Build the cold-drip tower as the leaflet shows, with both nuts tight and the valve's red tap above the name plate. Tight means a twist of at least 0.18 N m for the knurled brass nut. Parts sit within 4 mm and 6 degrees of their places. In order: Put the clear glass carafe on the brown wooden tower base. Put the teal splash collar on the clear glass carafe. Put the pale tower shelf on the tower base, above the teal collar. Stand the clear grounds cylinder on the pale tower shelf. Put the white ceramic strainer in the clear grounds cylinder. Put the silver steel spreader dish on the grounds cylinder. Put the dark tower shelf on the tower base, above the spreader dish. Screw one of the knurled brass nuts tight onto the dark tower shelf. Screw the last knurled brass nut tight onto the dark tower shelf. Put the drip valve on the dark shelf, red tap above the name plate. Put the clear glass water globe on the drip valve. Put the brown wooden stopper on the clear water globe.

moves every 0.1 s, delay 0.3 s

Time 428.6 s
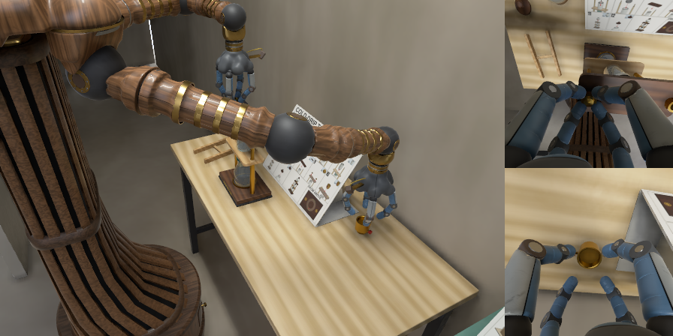C535 R590707482500600501523499597067t500456679i544500679m500543679r457500679e512599422 L480641563500600500593500462020t500520677i521500677m500481677r481500676e427575653

L499498500499508499500
hold
hold
Lt500495497i493501496m501507496r506500497
Lt500499499i498500499m500502499r502500499
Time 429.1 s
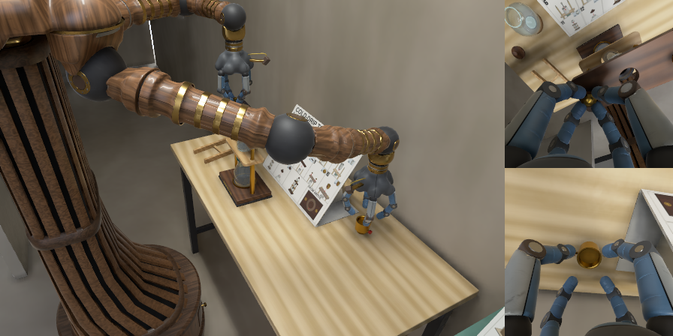C535 R590707482500600501523499597067t500456679i544500679m500543679r457500679e512599422 L480641564500600500564500423020t500520677i521500677m500480677r481500676e427576653

L499498500t500501500i501500500m500499500r499500500
L499497500500496500500t500502500i501500500m500499500r499500500
L499497500500479500500t500502500i502500500m500498500r498500500e502496498
L498498500500462500500t500503500i503500500r498500500
L498499500500454500500t500502500m500498499r498500499e501498500
L498499501500453500500i501500500
L499499501500454500500m500498500r499500500
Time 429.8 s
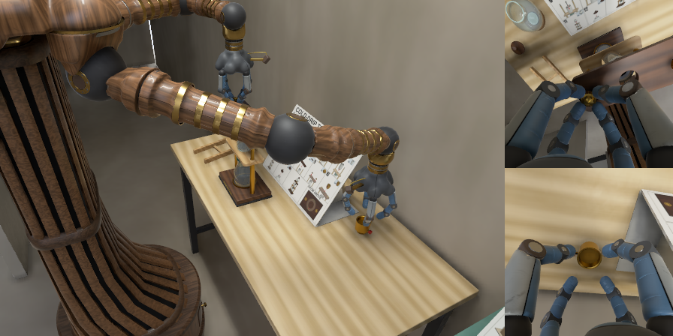C535 R590707482500600501523499597067t500456679i544500679m500543679r457500679e512599422 L480640563500600500574500433025t500522677i522500677m500478678r479500677e427575653

L499499500500455500500t500502501i502500501m500497501r497500502e502498499
L498500500500455500500t500503501i503500501m500496501r496500502
L498499501500454500500t500503502r496500502
L498500501500454500500t500502501i502500501m500498501e500501501
L499499500500454500500
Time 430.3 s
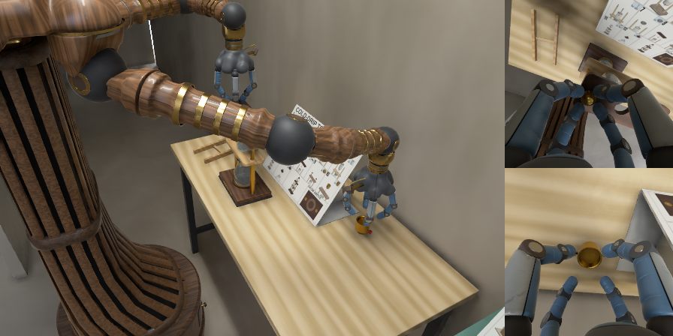C535 R590707482500600501523499597067t500456679i544500679m500543679r457500679e512599422 L480640563500600500599500514029t500524677i525500677m500475678r476500677e427574653

L499499500500454500500t500501500e502498498
L499500500500455500500r499500500
L498500500500455500500e500500501
L498499500500454500500
L499499501500454500500e501498499
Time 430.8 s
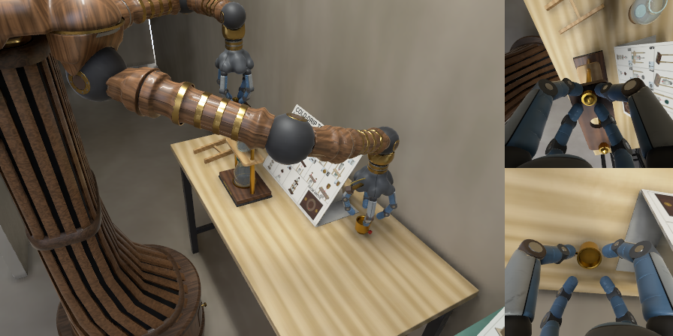C535 R590707482500600501523499597067t500456679i544500679m500543679r457500679e512599422 L480640563500600500552500586036t500528678i528500679m500472679r473500679e427573653

L499500500500454500500
L499499500500454500500e500500501
L498499500499455500500
L498500501500455500500e500499500
L498500501500454500500
